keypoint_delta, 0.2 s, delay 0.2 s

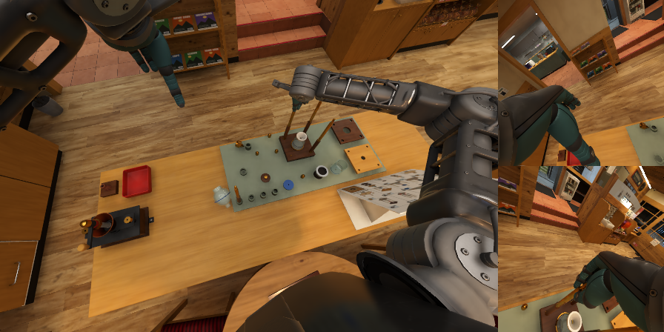R 189 527 481, -1 100 0, 50 1 87, 3, tips 15 38 124, 24 57 126, 6 54 125, -10 43 55. L -158 234 280, 0 100 0, 52 0 -86, 96, tips 15 12 123, 21 -106 124, 4 -106 125, -13 -107 122. Head -31 67. Camera 798, 0 92 39, 100 0 0

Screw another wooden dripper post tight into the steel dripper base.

R498499500496500518509500485t502512496i498492497m500497498r500500500 L500500500501500501501500501
